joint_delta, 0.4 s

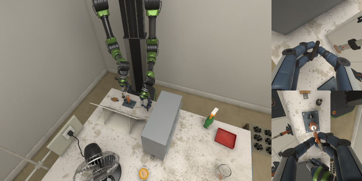R joints -33 20 81 -23 -80 -133, 543 45 1004, -15 4 -99, -95 25 16, 0, tips 0 -10 145, 12 10 147, -12 2 144. L joints 3 7 73 38 -38 95, 624 237 884, 40 21 -89, 62 -78 9, 0, tips 0 8 145, 12 -12 147, -12 -3 144. Torso joints 804. Base. Camera 1327 387 1915, -64 -21 -74, -20 97 -10

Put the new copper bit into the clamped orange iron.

R501500481501513505500t500505498i500489495m500500500 Lt500495498i500513495m500501500 B500500500
